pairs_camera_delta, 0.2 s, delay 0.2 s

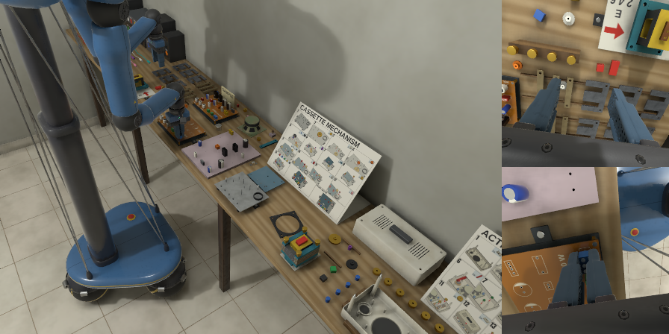R -321 -147 1732, -4 75 66, -81 37 -46, 11. L -466 -532 1939, -4 76 65, -57 -56 60, 60. Base. Camera 1068, 4 -76 -65

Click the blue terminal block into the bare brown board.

R: position x=-1 y=+5 z=+3 rotation rx=-0.4 ry=-0.2 rz=+0.3 grip=-11 | L: position x=+2 y=+0 z=+2 rotation rx=-0.1 ry=-0.1 rz=+0.1 | base forward=+0 left=+0 turn_left=+0.0
